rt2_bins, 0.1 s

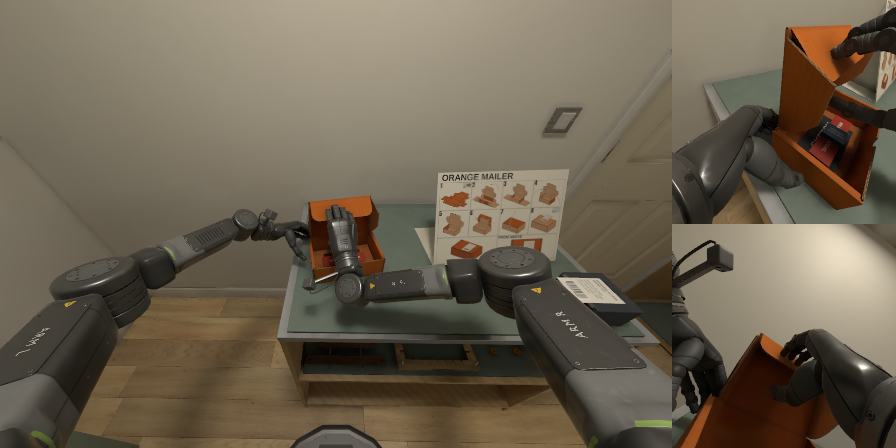R 608 15 966, 91 18 -37, 36 7 93, 51, tips 15 17 124, 21 82 125, 4 84 124, -13 80 122, -28 78 110. L 612 85 862, -26 -64 -72, -93 37 0, 80, tips 15 1 124, 21 -95 125, 4 -94 125, -12 -95 122, -27 -95 107. Base. Head 0 38. Camera 98 0 1397, 76 0 -65, 0 -100 0

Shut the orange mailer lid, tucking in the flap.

0 133 129 125 128 128 128 139 128 128 128 128 127 128 128 127 128 128 127 128 128 128 128 128 128 128 128 128 128 44 128 128 128 128 128 128 128 128 128 128 128 128 128 128 128 128 128 128 128 128
